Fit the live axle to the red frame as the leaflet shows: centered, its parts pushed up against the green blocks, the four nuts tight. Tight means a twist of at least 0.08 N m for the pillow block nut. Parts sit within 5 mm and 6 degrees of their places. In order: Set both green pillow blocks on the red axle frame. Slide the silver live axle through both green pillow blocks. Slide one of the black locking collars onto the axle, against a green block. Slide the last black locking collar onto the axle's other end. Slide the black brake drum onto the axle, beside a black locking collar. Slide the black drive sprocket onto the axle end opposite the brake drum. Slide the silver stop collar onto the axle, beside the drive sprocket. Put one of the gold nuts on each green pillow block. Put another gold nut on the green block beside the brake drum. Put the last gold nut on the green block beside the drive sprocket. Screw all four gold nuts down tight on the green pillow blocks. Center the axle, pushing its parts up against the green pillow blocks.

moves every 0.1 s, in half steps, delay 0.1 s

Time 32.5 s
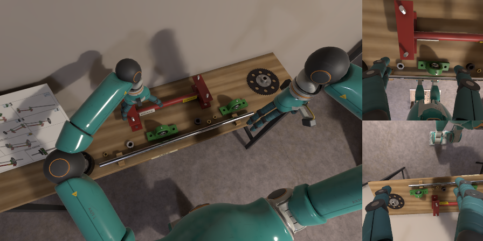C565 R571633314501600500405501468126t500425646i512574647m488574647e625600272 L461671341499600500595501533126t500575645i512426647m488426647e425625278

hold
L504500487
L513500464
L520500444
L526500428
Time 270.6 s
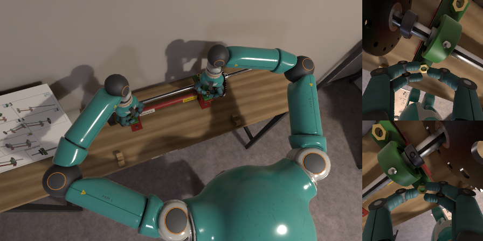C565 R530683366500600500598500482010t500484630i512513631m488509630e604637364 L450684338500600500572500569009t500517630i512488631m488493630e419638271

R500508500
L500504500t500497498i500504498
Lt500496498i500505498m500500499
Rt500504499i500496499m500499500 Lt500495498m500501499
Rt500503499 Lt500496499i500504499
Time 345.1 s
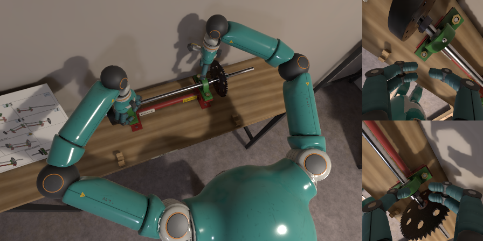C565 R523669389494600508517493598032t500469633i512518629m488518630e596633362 L452672336500600500553500585019t500520629i512483630m488483630e422629270

R493498508502512504500t500504497i500502501m500501501
R493498508501512502500t500508498m500502501
R493500508501512502500t500509499i500503501
R493500508502512504500t500508497i500496499m500497499
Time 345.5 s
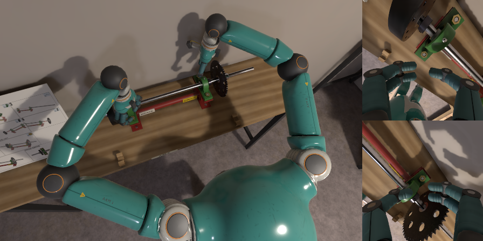C565 R522669391492599510527493596025t500476630i512519630m488518630e595632362 L452672336500600500553500585022t500520630i512481630m488481630e422629270

R493502508502512504500t500504499i500501500m500501500e499496498
R493502508500512504500t500501500e495492498
R491502509500512504500e493496499
R494502510502512504500t500500501
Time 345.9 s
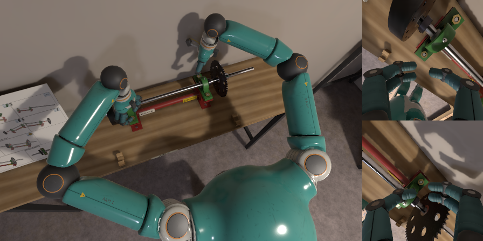C565 R520669392491599511535493594021t500480629i512519630m488518630e594632362 L452672336500600500553500585022t500520630i512481630m488481630e422629270

R494504510502512504500
R493506508501512502500
R493506508501512502500
R495506507501510502500
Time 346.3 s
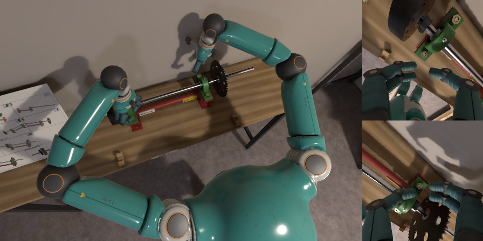C565 R518670394490599513544493589022t500480630i512519630m488519630e593632362 L452672336500600500553500585022t500520630i512481630m488481630e422629270

R498504505501506502500
hold
hold
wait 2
R503524492 L497526506
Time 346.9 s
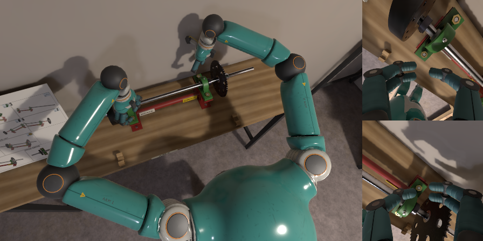C565 R518671395489598514547493588022t500480630i512519630m488519630e593632362 L452672336500600500553500585022t500520630i512481630m488481630e422629270

R503550485 L492550511
R504560487 L492560511e495516503
R503554492 L495554507500498500500e496510502
R502542495 L497540504
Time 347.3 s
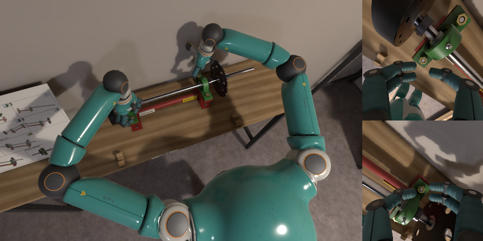C565 R519679393489598514546493588022t500480630i512519630m488519630e596636363 L451681338500600500553500585022t500520630i512481630m488481630e421632270

R501528497 L498528501
R500514500 L500514500
hold
L500500500
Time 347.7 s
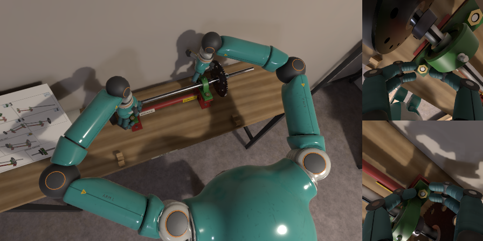C565 R519685393489598514546493588022t500480630i512519630m488519630e597639364 L450687338500600500552500585022t500520630i512481630m488481630e420633270

Rt500505500i500496500m500496500 Lt500495500i500504500m500504500
Rm500495500 Lt500494500i500505500m500505500
Rt500505500i500496500
Rt500503500i500496500m500495500 Lt500496500i500505500m500505500
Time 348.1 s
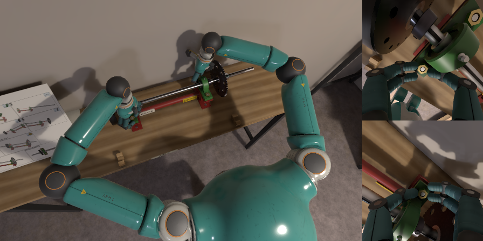C565 R519685392489598514546493588015t500484630i512516630m488516630e597639364 L450687338500600500552500585014t500516630i512484630m488484630e420633270

Rt500503500i500496500m500495500 Lt500502500i500505500m500505500
Rt500498500i500496501m500501500 Li500499500m500505500
Ri500496500m500500499 Li500499499m500505500
Ri500495500 Lm500505500
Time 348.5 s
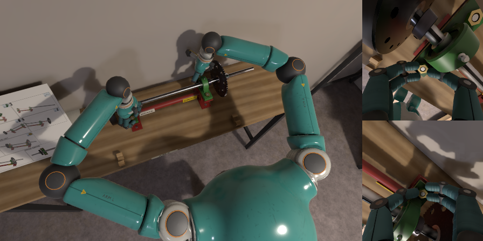C565 R519685392489598514546493588012t500484630i512512631m488514631e597639364 L450687338500600500552500585012t500517630i512486631m488490631e420633270

Ri500495500 Lm500505500
Ri500495500 Lt500496498i500503499m500502499
Ri500495500 Lt500488494i500509496m500506495
Rt500508496i500496497m500495498 Lt500482489i500515493m500511492
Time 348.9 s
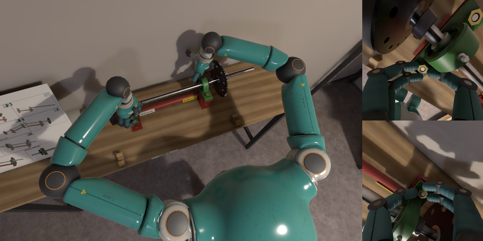C565 R519685392489598514546493588010t500483630i512506631m488514630e597639364 L450687338500600500552500585007t500515629i512486630m488495629e420633270

Rt500515491i500492493m500489494 Lt500482488i500516491m500512491
Rt500519488i500489491m500485492 Lt500482488i500518490m500509495
Rm500484491 L499502498500502500500t500482487i500519489m500505498
R501500502500508500500t500518487i500493497m500482490 L499502498500514500500t500481487i500520489
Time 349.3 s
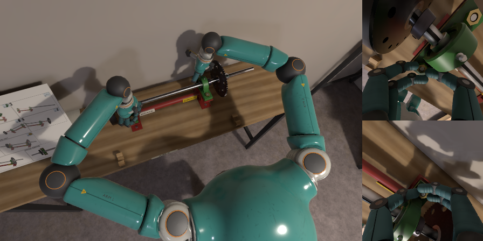C565 R519685392489598514546493588003t500486629i512498624m488515631e597639364 L450687339500600500553500585002t500513629i512485631m488503624e420633270

R501500502500514500500t500519487i500495499m500480489 L498502496500526500500m500505498
R501500502500516500500 L498502496500532500500t500481487i500521489
R502502504500518500500i500495498m500479489 L498502496498534501500
R502502504500518500500 L496502497498534501500
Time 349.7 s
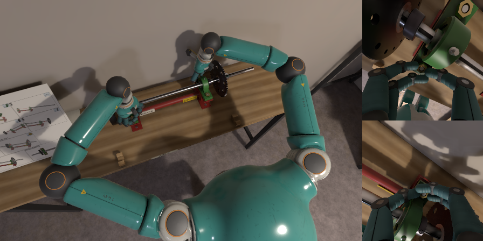C565 R519685392490598515554493584001t500488630i512496625m488516631e597639364 L450687339500600501567500574001t500512630i512485632m488504625e420634270

R502502504499518498500t500519486i500494497m500478488 L496502497500534500500t500481486i500522487m500506496
R502502504499518498500 L496502497500534500500
R504502503500518500500 L496502497500534500500
R504502503500518500500m500477487 L496502497500534500500
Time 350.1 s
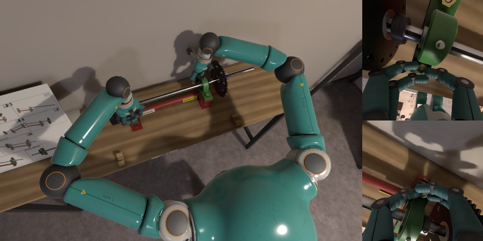C565 R519685392492598516565493576000t500488630i512496625m488515632e596638364 L450687338500600500583500556001t500512630i512485632m488504625e420634270

R504502503500520500500 L496504497500534500500
R504502503499520498500 L496504497499536498500e500498496
R504504503499516498500 L496504497499534498500
R504504503500510500500 L496504497500522500500
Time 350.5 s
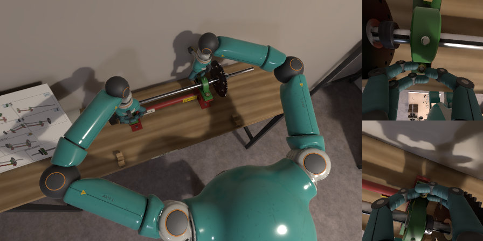C565 R519685393494598516574493567000t500488630i512495625m488515632e595638364 L450687338500600500594500534001t500512630i512484632m488504625e420634270

R504504503500506500500t500516490i500495497m500482490 Lt500485490i500518490m500504497
Rt500506497i500498499m500493497 Lt500494497i500507497m500501499
Rt500499500i500501500m500501500 Lt500501500i500499500m500499500
Rt500498500i500502500m500502500 Lt500502500i500498500m500498500
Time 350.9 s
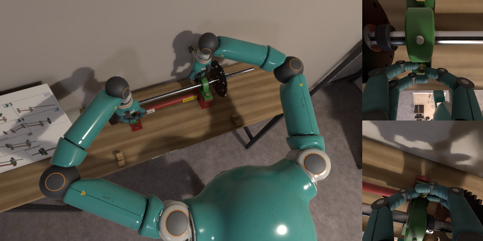C565 R519685393495598517576493565001t500487630i512496626m488515632e595638364 L450686338500600501596500529002t500513630i512484633m488504625e420634270

R501504502t500497499i500504500m500504500 Lt500503500i500496500m500497500
Rt500496499i500505500m500505500 Lt500504500i500495500m500495500
Rt500491500i500513502m500508499 Lt500509501i500491499m500482503
Rt500492500i500518504m500505499 Lt500509500i500491498m500482504
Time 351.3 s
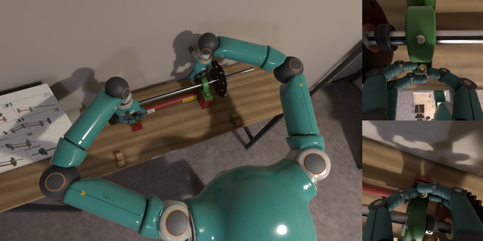C565 R519685393495598517576493564008t500483630i512500626m488518632e595638364 L450687338500600500596500528009t500517630i512482632m488500625e420634270

Rt500497500i500517504m500504498 Lt500503499i500492498m500484504
Ri500511503m500499499 Lm500491503
Rt500502500i500506502m500497500
Lt500498500
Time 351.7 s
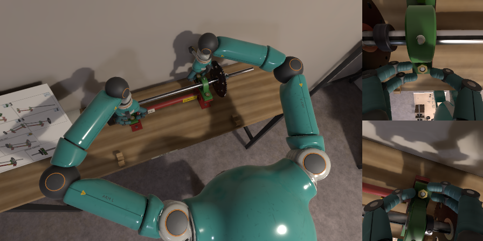C565 R519685393495598517576493564024t500479630i512517630m488522631e595638364 L450687338500600500596500528027t500522629i512474630m488483630e420635270

hold
Li500501501
R500496500 L500496500i500503501
R500482500 L500482500i500504501
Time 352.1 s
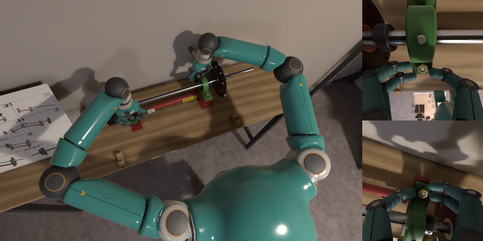C565 R519685393495598517576493564023t500479630i512519631m488520631e595638364 L450687338500600500596500528026t500520629i512473630m488482630e420635270

R500464500 L502464499i500505500
R497452504 L504450495i500506500
R496448509 L508446494
R494452510 L510450493
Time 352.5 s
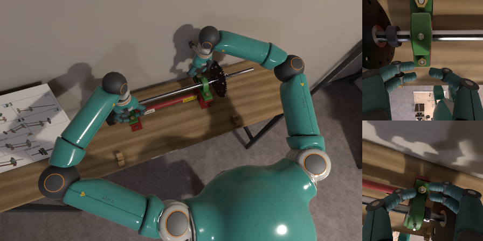C565 R519676394495598517576493564022t500479630i512519631m488520631e593634362 L451677337500600500596500528023t500520630i512480630m488482630e421632270

R496462509 L511460494
R498478505 L507478496
R498492501
hold
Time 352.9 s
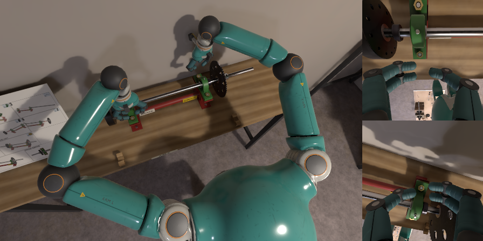C565 R518670395495599516576493564022t500479630i512519631m488520631e590632361 L452672336500600500596500528022t500520629i512481630m488482630e421630270

hold
hold
L496498509500472500500
L493496517500442500500e507490510
L492496520499430498500e509488513
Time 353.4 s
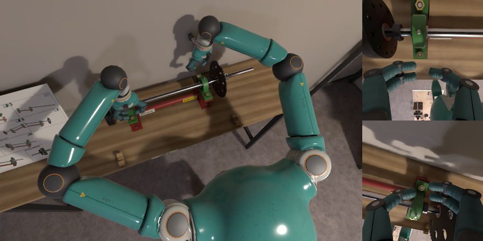C565 R518670395495598517576493564022t500479630i512519631m488520631e590631361 L452672337500600500594500535022t500520629i512481630m488482630e422630270

L494496519499430498500e509490513
L494496519500430500500
L494496519500430500500
L492496520500430500500
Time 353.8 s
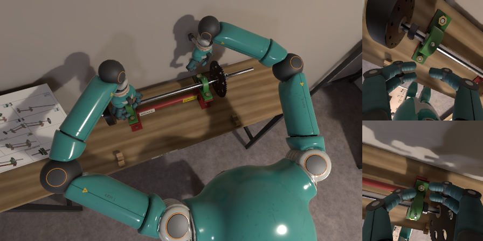C565 R518671395495598517576493564022t500479630i512519631m488520631e590632361 L450671341500600500558500581022t500520629i512481630m488482630e424628274

L494498519500432500500
L493498517500432500500
L493496517500430500500
L495496516500430500500e510488511
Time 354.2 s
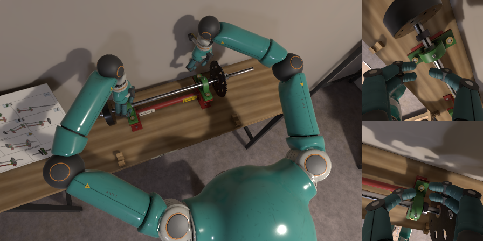C565 R518670395495598517576493564022t500479630i512519631m488520631e590631361 L449670345500600500518500598022t500520629i512481630m488482630e425627276

L495498516500430500500e510488511
L495498516500430500500e510490511
L495498516500430500500
L495498516500430500500
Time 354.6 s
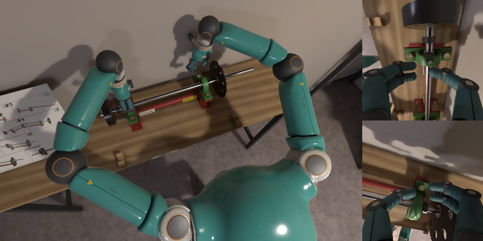C565 R518670395495598517576493564022t500479630i512519631m488520631e590632361 L448670348500600500466500594022t500520629i512481630m488482630e427625278

L494498514500430500500
L494498514499432498500
L494498514499432498500
L496500513500430500500
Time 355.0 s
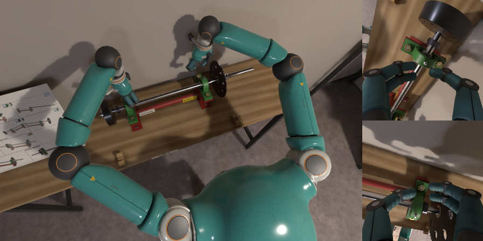C565 R518670395495598517576493564022t500479630i512519631m488520631e590632361 L446669352500600500424500565022t500520630i512481630m488482630e429625281

L496500513500430500500e509490509
L496500513500430500500e511488508
L496498513500430500500
L492500515500432500500
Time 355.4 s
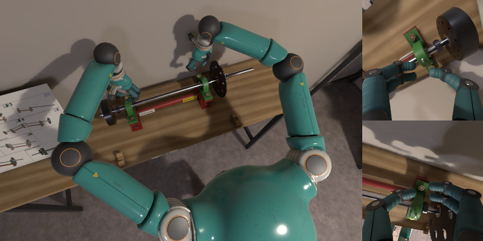C565 R518670395495598517576493564022t500479630i512519631m488520631e590631361 L445669355500600500402500519022t500520629i512481630m488482630e431623282

L492500520500434500500
L491504525500432500500
L491504530500430500500
L490506528500432500500
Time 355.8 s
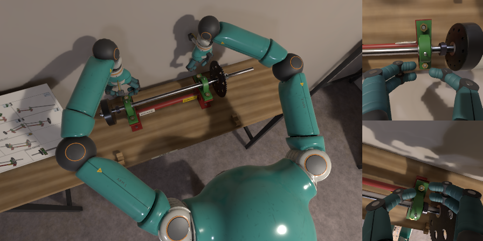C565 R518670395495598517576493564022t500479630i512519631m488520631e590631361 L444669359500600500405500469022t500520629i512481630m488482630e433622286

L491510525500432500500
L492512520500430500500
L495512516500434500500
L496508509500460500500e507496505
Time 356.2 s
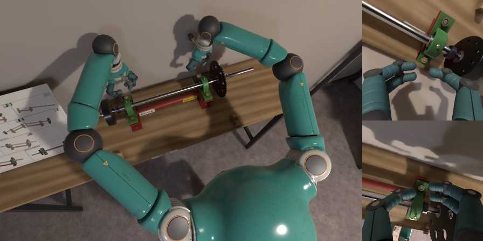C565 R518670395495598517576493564022t500479630i512519631m488520631e590631361 L442671365500600500437500422022t500520629i512481630m488482630e437623291

L499502503500486500500
hold
hold
hold
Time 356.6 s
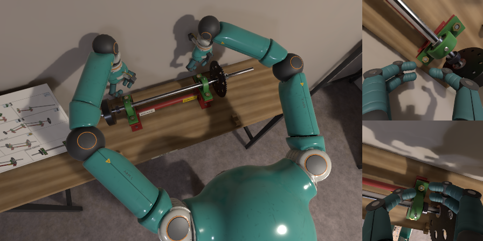C565 R518670395495598517576493564022t500479630i512519631m488520631e590631361 L441672365500600500447499415022t500520629i512481630m488482630e437622292

R501516497500486500500 L496518497
R503534494500474500500 L491536496
R503542494500468500500 L487548493
R503540492501470502500 L490546494
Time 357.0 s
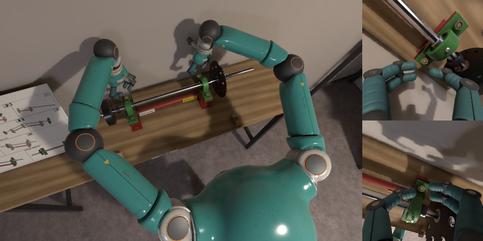C565 R519676394493599516565493575022t500479630i512519631m488520631e593635363 L440678365500600500447500415022t500520629i512481630m488482630e435625290

R503538494501478502500 L493542495
R503536496500490500500 L497534499
R500530500 L498524501
R500524500 L500518500
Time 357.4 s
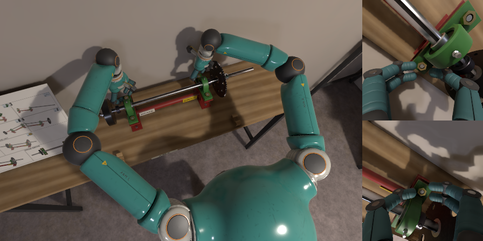C565 R519684393491598515558493581022t500479630i512519631m488520631e596639364 L439686364500600500447500415022t500520629i512481630m488482630e433628290

R500512500 L499510498
hold
L500500500
Rt500505500i500496500m500495500 Lt500497500i500504500m500504500
Ri500495500 Lt500496500i500505500m500505500
